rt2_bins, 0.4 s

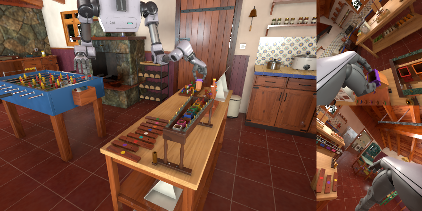R 330 -279 370, 50 -3 -87, 86 9 49, 96, tips 15 -12 123, 26 105 124, 5 106 125, -16 106 122, -40 102 103. L 478 407 320, -12 11 -99, -45 -89 -4, 15, tips 14 -26 124, 22 -66 125, 5 -45 64, -12 -42 58, -28 -39 52. Base. Camera 1394 -246 574, -86 34 -38, 37 93 -1

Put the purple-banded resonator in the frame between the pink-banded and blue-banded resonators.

0 128 128 128 128 128 128 0 128 128 128 128 128 128 128 128 128 128 128 128 128 128 128 179 107 140 130 126 88 254 128 128 128 128 128 128 128 128 128 128 128 128 128 128 128 128 128 128
